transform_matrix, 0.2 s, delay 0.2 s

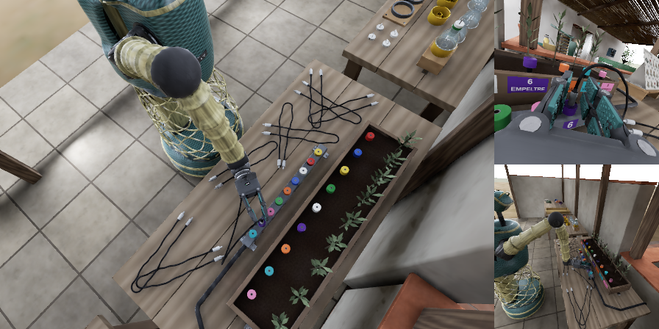R 773 -404 89, 83 -55 1, -55 -83 0, 26. Camera 931 -605 1100, -28 30 -91, 81 59 -5
matrix: -0.010 -0.551 0.834 0.773 0.008 -0.834 -0.551 -0.404 1.000 0.001 0.013 0.089; gripper: 0.026

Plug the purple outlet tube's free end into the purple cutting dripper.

matrix: -0.010 -0.551 0.834 0.756 0.009 -0.834 -0.551 -0.391 1.000 0.002 0.013 0.088
